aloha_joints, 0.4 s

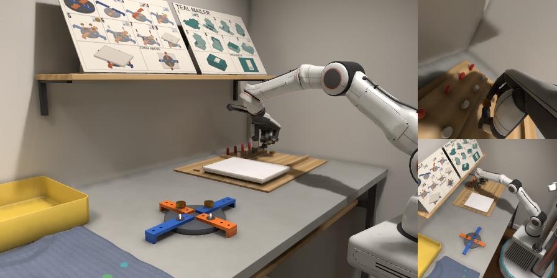R joints 1 49 56 -60 78 60, 826 -131 34, 0 0 -100, 34 -94 0, 9, tips 25 45 154, 25 86 157, 9 63 89, -14 60 80, -31 59 73. Torso joints 368. Base. Camera -263 913 358, 81 -56 -18, -57 -82 0
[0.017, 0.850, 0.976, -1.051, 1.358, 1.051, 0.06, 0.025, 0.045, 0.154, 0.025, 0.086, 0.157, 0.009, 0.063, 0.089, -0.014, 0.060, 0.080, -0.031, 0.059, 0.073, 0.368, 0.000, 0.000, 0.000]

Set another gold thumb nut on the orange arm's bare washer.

[-0.099, 0.634, 1.241, -1.086, 1.406, 1.174, 0.00, 0.025, 0.052, 0.151, 0.026, 0.078, 0.153, 0.009, 0.063, 0.090, -0.014, 0.060, 0.080, -0.031, 0.059, 0.073, 0.368, 0.000, 0.000, 0.000]
